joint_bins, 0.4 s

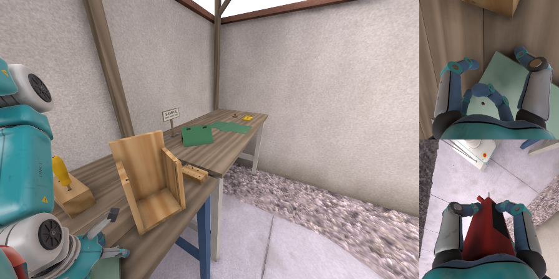R joints 77 61 -69 131 -87 87 -84, 328 -190 1171, -1 2 -100, 99 -17 -1, 34, tips 0 -25 122, 22 0 122, 0 23 122, -25 0 122. L joints 37 64 -119 130 0 -79 -109, 146 379 865, 25 28 -93, 75 -66 0, 105, tips 0 61 123, 32 0 123, 0 -57 121, 17 0 79. Torso joints 643. Base. Head 35 25. Camera 152 53 1270, 74 52 -42, 57 -82 0

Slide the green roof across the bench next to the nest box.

128 128 128 128 128 128 128 39 128 128 128 128 128 128 128 128 128 128 128 128 132 137 127 125 128 141 125 222 128 128 128 128 128 128 128 127 130 128 128 128 128 128 128 128 128 128
